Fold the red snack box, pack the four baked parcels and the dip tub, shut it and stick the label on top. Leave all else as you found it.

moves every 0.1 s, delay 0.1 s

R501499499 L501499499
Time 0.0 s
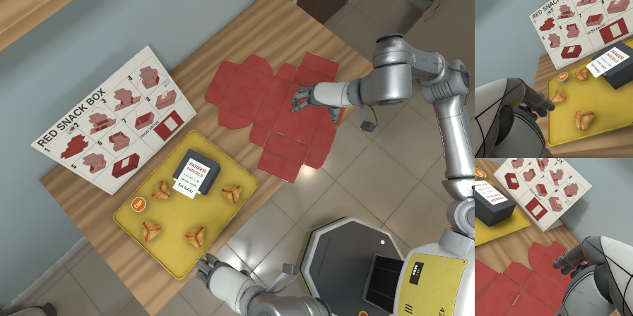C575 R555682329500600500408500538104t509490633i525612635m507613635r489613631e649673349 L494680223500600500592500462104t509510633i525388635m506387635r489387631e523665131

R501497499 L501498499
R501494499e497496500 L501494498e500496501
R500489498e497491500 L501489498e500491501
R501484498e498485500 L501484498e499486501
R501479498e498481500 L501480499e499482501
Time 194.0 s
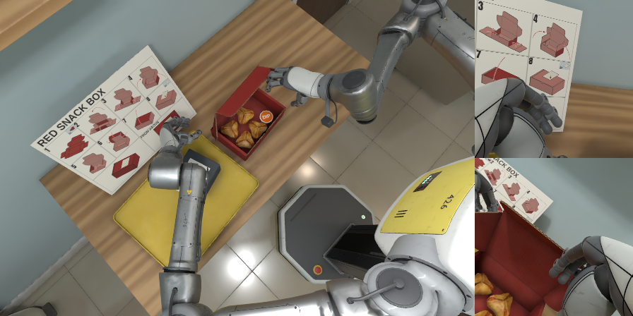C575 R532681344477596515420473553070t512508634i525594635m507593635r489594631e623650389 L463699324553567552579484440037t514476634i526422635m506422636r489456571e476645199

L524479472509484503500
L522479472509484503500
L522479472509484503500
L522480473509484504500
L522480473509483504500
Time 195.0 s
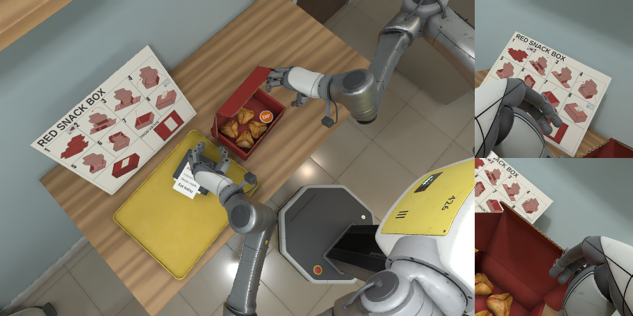C575 R532681344478596515420473553070t512508634i525594635m507594636r489594631e623650389 L481682303502552585600504495038t514476634i526422635m506422636r489456572e500681173

Rm500500499 L507505511
L504502504500497500500
hold
L501499499
L500502504
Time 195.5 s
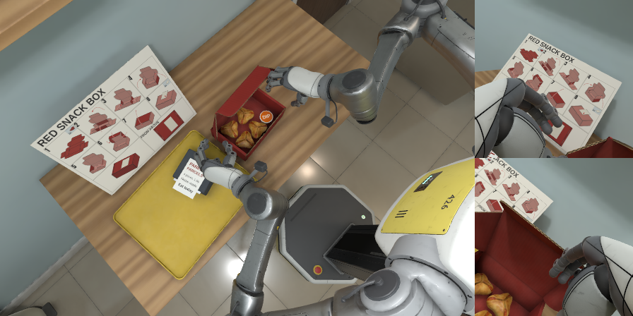C575 R532681344477596515420473553070t512508634i525594635m507594635r489594631e623650389 L483684306492551586600504507038t514476634i526422635m506422636r489456572e503692184

L499508514
L499512522
L500514526
L500511521
Rm499500501 L501505510500501500500
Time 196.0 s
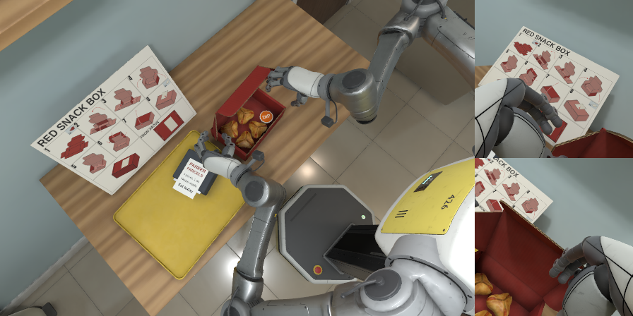C575 R532681344478596515420473553070t512508634i525594635m507594635r489594631e623650389 L482689315492551585600504507038t514476634i526422635m506422636r489456572e504696191

hold
L501499499500500500500
Lt500497501i500503500m500504500e497497502
Lt501496501i500505500m500506500
Rm501500499 Lt501495500i500505500m500506500
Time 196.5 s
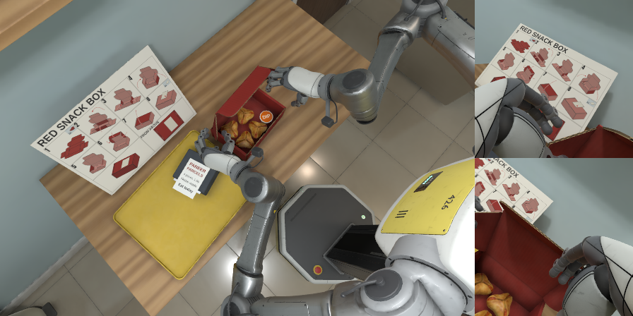C575 R532681344477596515420473553070t512508634i525594635m506594636r489594631e623650389 L482690317493551585600504506034t514475634i526424635m506424636r489456572e504696194

Lt501494500i500505500m500506500
Lt501495500i500505500m500506500
Rm500501500 Lt501496500i500505500m500506500
Lt501495500i500505500m500506500
Lt501495500i500505500m500506500
